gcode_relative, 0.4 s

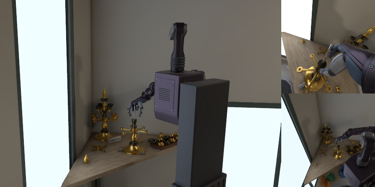R 463 -130 225, -20 30 -93, 84 55 0, 47, tips 13 10 104, 20 69 105, 5 69 105, -8 34 54, -18 32 49. Base. Camera -804 1033 704, 71 -68 -20, -69 -73 2

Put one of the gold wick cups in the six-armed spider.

G91 G1 X8.2 Y-55.0 Z2.6 A-2.9 B-2.0 C15.1 S48.6
M100 (ring) 0.0 0.0 1.1
M100 (little) -0.4 0.6 1.3
